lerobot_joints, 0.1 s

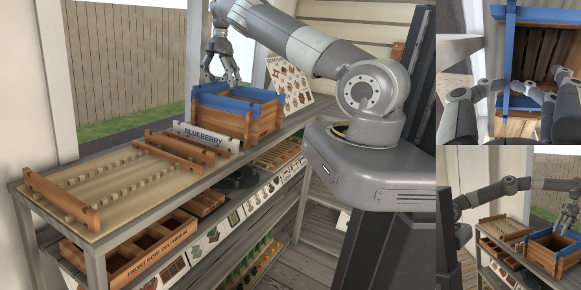R joints 47 69 -68 46 25 113 91, 339 -671 194, 4 5 -100, -80 59 0, 8, tips 0 -18 158, 30 95 176, 0 14 161, -30 95 176. Torso joints 790. Base. Camera 434 618 448, -9 -92 -39, -100 7 6
{"j1.pos": 46.9, "j2.pos": 68.8, "j3.pos": -67.6, "j4.pos": 45.9, "j5.pos": 24.6, "j6.pos": 113.3, "j7.pos": 90.8, "grip.pos": 6, "thumb_x.pos": 0.0, "thumb_y.pos": -17.9, "thumb_z.pos": 158.4, "index_x.pos": 30.3, "index_y.pos": 95.0, "index_z.pos": 176.0, "middle_x.pos": 0.0, "middle_y.pos": 13.8, "middle_z.pos": 160.7, "ring_x.pos": -30.3, "ring_y.pos": 95.1, "ring_z.pos": 176.0, "t1.pos": 790.0, "forward.pos": 0.0, "left.pos": 0.0, "turn_left.pos": 0.0}

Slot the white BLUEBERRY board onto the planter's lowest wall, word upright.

{"j1.pos": 46.8, "j2.pos": 68.8, "j3.pos": -67.6, "j4.pos": 46.0, "j5.pos": 24.6, "j6.pos": 113.2, "j7.pos": 90.8, "grip.pos": 8, "thumb_x.pos": 0.0, "thumb_y.pos": -18.9, "thumb_z.pos": 158.4, "index_x.pos": 30.3, "index_y.pos": 107.0, "index_z.pos": 170.0, "middle_x.pos": 0.0, "middle_y.pos": 16.2, "middle_z.pos": 160.8, "ring_x.pos": -30.3, "ring_y.pos": 107.1, "ring_z.pos": 170.0, "t1.pos": 790.0, "forward.pos": 0.0, "left.pos": 0.0, "turn_left.pos": 0.0}
